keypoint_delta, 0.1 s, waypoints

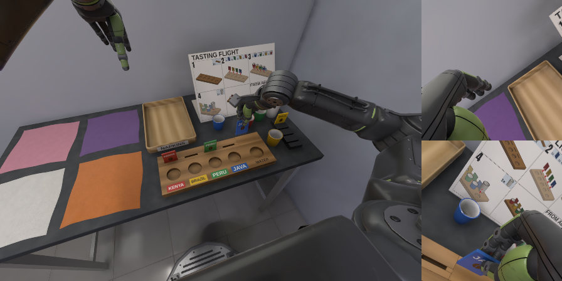R 120 406 431, 1 100 0, -27 0 96, 0, tips 14 39 124, 25 53 126, 5 54 125, -10 43 56, -22 42 51. L -225 181 443, 0 100 0, 31 0 -95, 96, tips 15 12 123, 21 -106 124, 4 -106 125, -13 -107 122, -28 -104 102. Base. Head -18 50. Camera 553, 0 77 64, 100 0 0

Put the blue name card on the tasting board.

R472509492499500500501500500t502517493i497492496m500491496r500500500l501500500 L500500499501500501501500501 B500500500 E499500
